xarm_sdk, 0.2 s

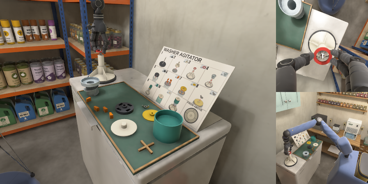R 802 115 207, 0 0 -100, -31 95 0, 50, tips 0 -36 176, 15 36 178, -15 37 178. Base. Camera 462 -924 453, 47 76 -46, 86 -51 4
arm.set_servo_cartesian([802.2, 115.0, 206.5, 179.8, -0.1, -161.8])
arm.set_gripper_position(277)
arm.move_thumb(0.0, -35.8, 175.9)
arm.move_index(15.2, 35.9, 177.5)
arm.move_middle(-15.2, 36.8, 177.8)
base.move(0.0, 0.0, 0.0)

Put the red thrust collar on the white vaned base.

arm.set_servo_cartesian([801.8, 114.5, 192.1, 179.6, 0.2, -161.7])
arm.set_gripper_position(193)
arm.move_thumb(0.0, -22.5, 172.6)
arm.move_index(15.2, 24.7, 175.2)
arm.move_middle(-15.2, 24.6, 175.5)
